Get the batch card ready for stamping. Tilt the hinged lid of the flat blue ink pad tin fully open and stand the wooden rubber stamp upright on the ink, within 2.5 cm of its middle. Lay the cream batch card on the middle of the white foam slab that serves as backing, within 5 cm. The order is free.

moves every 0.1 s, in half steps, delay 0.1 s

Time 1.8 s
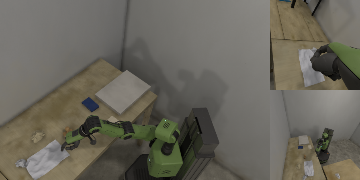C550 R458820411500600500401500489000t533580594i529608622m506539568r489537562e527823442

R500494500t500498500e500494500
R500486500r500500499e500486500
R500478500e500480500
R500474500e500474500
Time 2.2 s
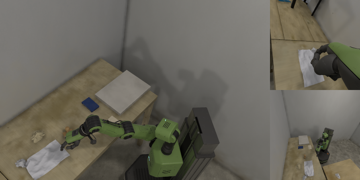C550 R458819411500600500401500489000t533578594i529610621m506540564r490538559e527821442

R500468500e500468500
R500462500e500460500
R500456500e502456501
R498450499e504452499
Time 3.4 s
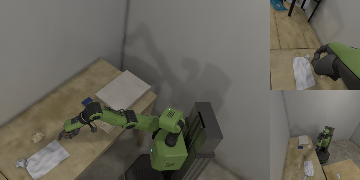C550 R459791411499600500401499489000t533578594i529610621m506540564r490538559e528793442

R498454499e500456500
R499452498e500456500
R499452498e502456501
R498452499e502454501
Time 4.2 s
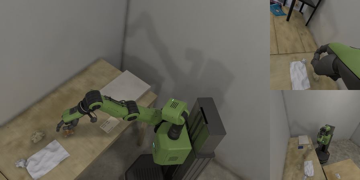C550 R459771411499600500401499489000t533578594i529610621m506540564r490538559e528773443

R498452499e500456500
R498452499e502454501
R498452499e502454501
R499452498e502456501
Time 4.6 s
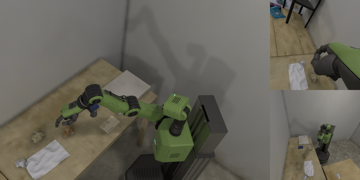C550 R459761411499600500401499489000t533578594i529610621m506540564r490538559e528763443

R499452498e500456500
R498454499e500456500
R498452499e502456501
R498454499e500456500
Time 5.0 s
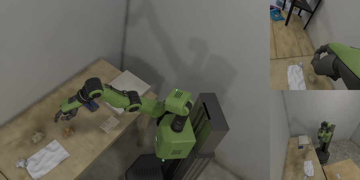C550 R459751411499600500401499489000t533578594i529610621m506540564r490538559e528753442

R498452499e500456500
R498454499e500456500
R498452499e502454501
R499454498e500456500
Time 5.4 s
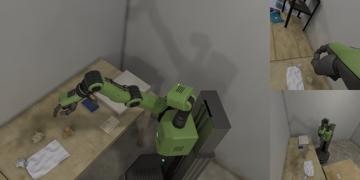C550 R459741411499600500401499489000t533578594i529610621m506540564r490538559e528743443

R499452498e502456501
R499454498e502456501
R498454499e500456500
R498456499e498458499
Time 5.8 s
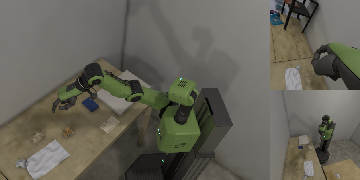C550 R458731411499600500401499489000t533578594i529610621m506540564r490538559e528733442

R498462499e494462498
R500470500e494470498
R500476500e498478499
R500484500e500484500
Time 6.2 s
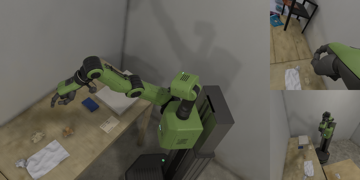C550 R458723411500600500401500489000t533578594i529610621m506540564r490538559e527725442

R500490500e500490500
hold
hold
hold
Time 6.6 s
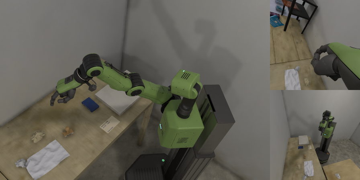C550 R458720411500600500401500489000t533578594i529610621m506540564r490538559e527723442

R502492501
R502480501e500482500
R500466500e500468500
R500454500e504454501
R500446500e508446500
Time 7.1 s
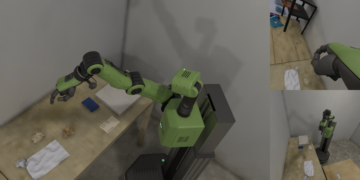C550 R458716411500600500401500489000t533578594i529610621m506540564r490538559e527719442

R501444498e508448500
R499448498e504452501
R498454499e500456500
R498454499e500456500
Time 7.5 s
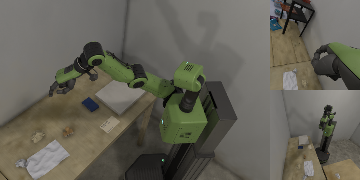C550 R459705411499600500401499489000t533578594i529610621m506540564r490538559e528708442

R498452499e502456501
R498454499e500456500
R499464498e494462498
R499480498e492478498
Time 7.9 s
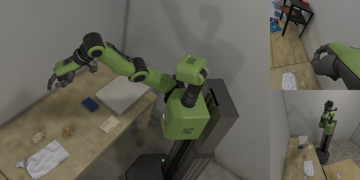C550 R459695411499600500401499489000t533578594i529610621m506540564r490538559e528698443

hold
hold
R501498502
hold
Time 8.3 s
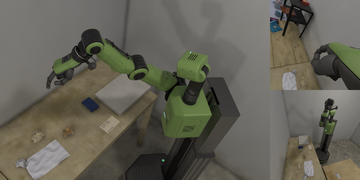C550 R458693410500600500401500489000t533578594i529610621m506540564r490538559e527695442

hold
R465526506495496503500
R432556517488494505500
R421580527486494504500
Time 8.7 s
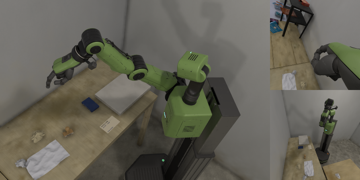C550 R456694411499600499401499488000t533578594i529610621m506540564r490538559e524698443

R430586533488496505500
R449588533490496505500
R463588533491498508500
R469592535493498510500
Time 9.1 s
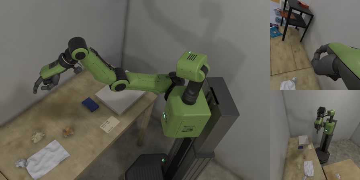C550 R441713417495599489401493485000t533578594i529610621m506540564r490538559e508724446

R474598538493500508500
R484598541495502509500
R494596540495502509500
R505598541498502508500
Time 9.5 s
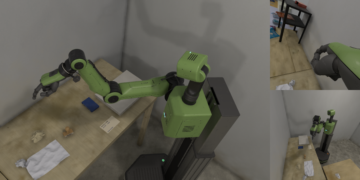C550 R435734425488598484402485486000t533578594i529610621m506540564r490538559e502751450

R511596541498504508500
R519596541500504508500
R525596543500504508500
R527596541500506506500
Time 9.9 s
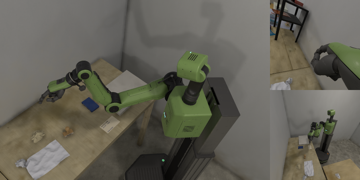C550 R437755434480597483403478488000t533578594i529610621m506540564r490538559e506777454

R526594539503506505500
R530594538503506505500
R537592538503506505500
R544590540505506506500
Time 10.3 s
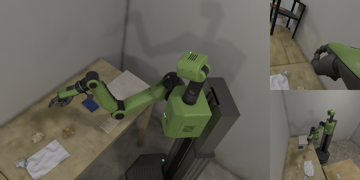C550 R443776443475596485404473492000t533578594i529610621m506540564r490538559e516799459

R547588539505506506500
R547588539505506506500
R545588538505506504500
R552586536503506503500
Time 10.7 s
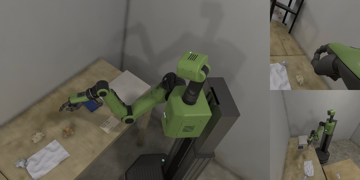C550 R453796452469595489405469496000t533578594i529610621m506540564r490538559e533817466

R558582538505506504500
R560580538505506504500
R557580540506506502500
R558580538506504502500
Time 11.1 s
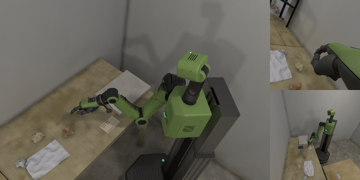C550 R465814460466594494406466499000t533578594i529610621m506540564r490538559e554829474

R560578537506502500500
R566576536506502500500
R570572537
R568572539504500499500
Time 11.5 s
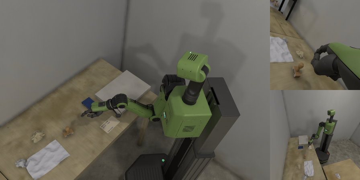C550 R479831468466594499406466500000t533578594i529610621m506540564r490538559e578834485

R565574540505498497500
R570574539503496497500
R573568536503494497500
R571568536502492494500
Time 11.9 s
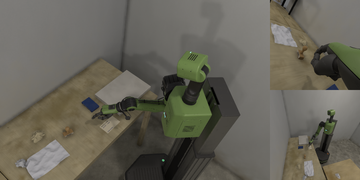C550 R494847477467594501406467497000t533578594i529610621m506540564r490538559e601829501

R568572539502490494500
R570570539500490494500
R566562536500490494500
R541538523499494496500
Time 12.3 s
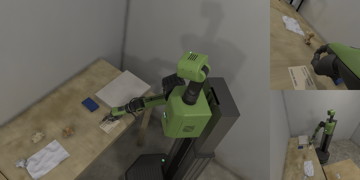C550 R510863485471596499405471490000t533578594i529610621m506540564r490538559e615817515

R514512508
hold
hold
R500526500501500502500
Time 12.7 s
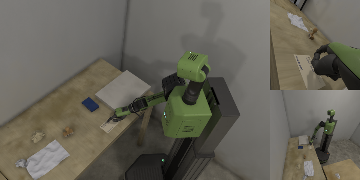C550 R515868488472596498405472488000t533578594i529610621m506540564r490538559e618812520

R501550502501498504500
R500550500501498504500
R500538500501500502500
R500528500502500501500
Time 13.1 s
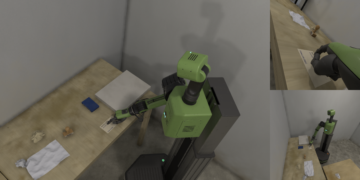C550 R515876488470595498405470487000t533578594i529610621m506540564r490538559e620816514

R500522500502500501500
R500514500
hold
hold
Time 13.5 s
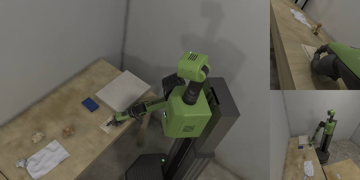C550 R515880488469595499406469486000t533578594i529611620m506540564r490538559e619818511

Ri500498501
R504502499
R517502491502498499500i500497502
R533504479502496499500
R542504471501496498500
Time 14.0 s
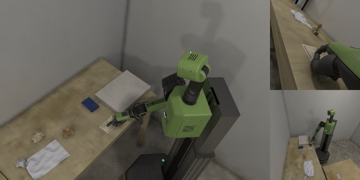C550 R516880487469595499406469485000t533578594i528613620m506540564r490538559e620817510

R546502470501496498500i501495502
R548502471
R546502472501498498500
R540502476499500498500i501494502
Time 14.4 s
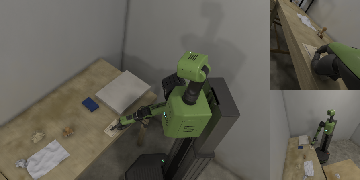C550 R524881480469595498407469483000t533578594i528614620m506540564r490538559e628816504

R532500482i501493503
R521498492i501492503
R513490498498500499500i501492503
R521466494495496509500i501491503
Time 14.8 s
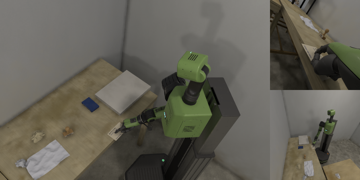C550 R530880476469595497407469483000t533578594i529612621m506540564r490538559e633815498

R534442485490492518500
R551434475489490524500i499502499
R558438473490492526500i499505498
R538462484495496517500i499505498
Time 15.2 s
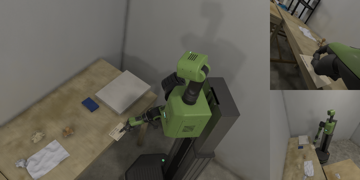C550 R537870472458590490412457481000t533578594i530604623m506540564r490538559e642807500

R512488495
R498498499499500502500
hold
hold
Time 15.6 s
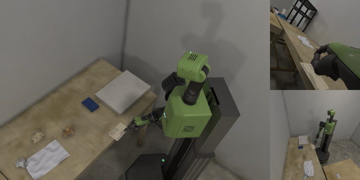C550 R541865470451586487416450480000t533578594i529609621m506540564r490538559e647802499

hold
Rt500494508i498500500
Rt497473524i493499502m500501503r500500501
Rt490436531i491497502m500501505r500501504
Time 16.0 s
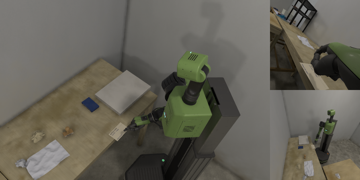C550 R541865470451586487416449480000t533577596i528609621m506540564r490538559e647802499

Rt487426521i490496502m501503508r500501505
Rt486438505i493496501m501502507r500501504
Rm500502505r500502504
hold
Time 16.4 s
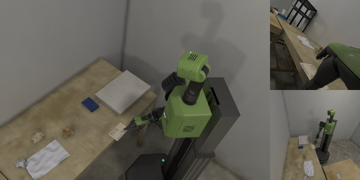C550 R541865470451586487416449480057t520502627i517605624m507542572r490539563e647802499

hold
R496516499496502513500t499506501i500496501
R492532500494504527500t499515501i500488502
R492536498497506532500i499488501
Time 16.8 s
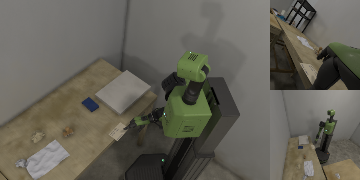C550 R541866470448584487418446482068t516490624i515604624m506543574r490540566e647803497

R493532494497506532500t500510500i500493499
R493530494497506532500t500510500i500497498
R488528497497504532500t500512500i500493499
R479522500496502526500t500510500i500489500
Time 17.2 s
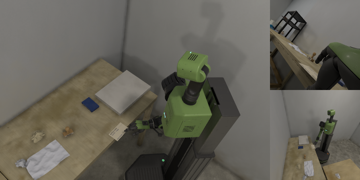C550 R538873469428568488433427487045t515507625i515590626m506543574r490540566e642810489

R470514504498500520500t500509500i500488500
R464508508499498516500t500509500i500488500
R464504510500498515500t500504500
R475502505500498508500t500503499i500494499m500500499
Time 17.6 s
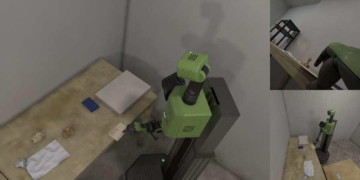C550 R532876470417554487447416488026t515519625i515576626m506543574r490540566e633818487

R491500502t500501500i500497500m500501500
Rt500503499i500496499
Rt501510498i501490498m500500497r500500497
Rt500504500i500496500m500500501r499500500
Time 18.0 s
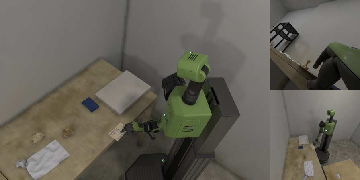C550 R529876471415551486450414488020t515522624i515570625m506544574r490540566e630820488

Rt499502501m500500501r500500501
Rt499500501i499500501
Rt500503500i500497500
Rt500505500i500496500
